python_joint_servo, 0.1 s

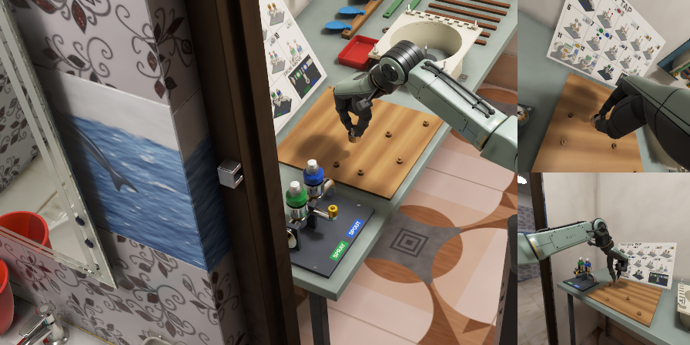R joints -54 2 106 -5 -71 7, 378 418 83, 0 0 -100, 68 73 0, 0, tips 19 42 148, 22 71 150, 8 53 81, -13 49 73. Torso joints 789. Camera -1084 283 1347, 71 18 -68, 15 -98 -10
arm.servo_j([-0.944, 0.035, 1.858, -0.079, -1.247, 0.127])
arm.gripper.move(0.000)
arm.move_thumb(0.019, 0.042, 0.148)
arm.move_index(0.022, 0.071, 0.150)
arm.move_middle(0.008, 0.053, 0.081)
arm.move_ring(-0.013, 0.049, 0.073)
torso.move(0.789)

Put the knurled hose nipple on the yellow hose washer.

arm.servo_j([-1.032, 0.003, 1.970, -0.105, -1.331, 0.164])
arm.move_thumb(0.021, 0.052, 0.146)
arm.move_index(0.023, 0.062, 0.147)
arm.move_middle(0.008, 0.053, 0.078)
arm.move_ring(-0.013, 0.050, 0.070)
